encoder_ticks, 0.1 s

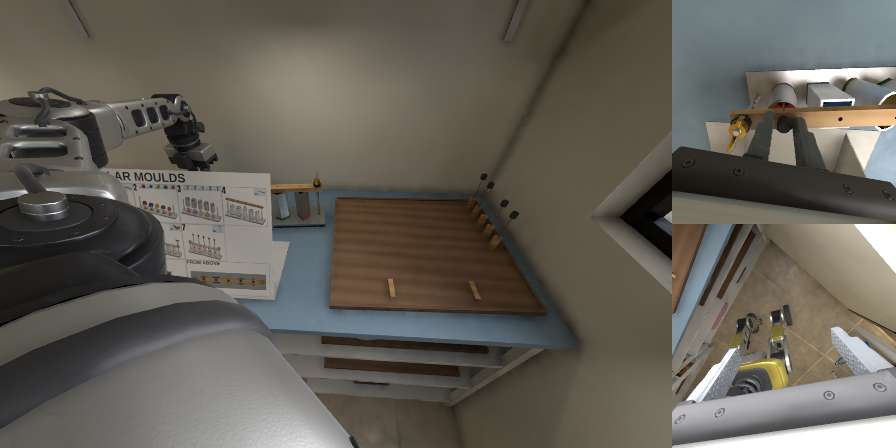R joints -4 131 43 130 -37 86 -124, 249 -204 407, 0 0 -100, 0 -100 0, 110. L joints 68 89 -84 47 -79 77 -13, 270 729 144, 2 1 -100, 50 -86 0, 24. Torso joints 463. Base. Head 43 44. Camera 100 56 541, 53 49 -69, 68 -73 0
2004,3540,2535,3532,1629,3023,640,110,2823,3061,1088,2582,1152,2923,1900,24,463,0,0,2048,2537,2543

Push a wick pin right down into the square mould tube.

2004,3540,2535,3532,1629,3023,640,110,2828,3064,1094,2586,1144,2931,1903,24,463,0,0,2048,2537,2543
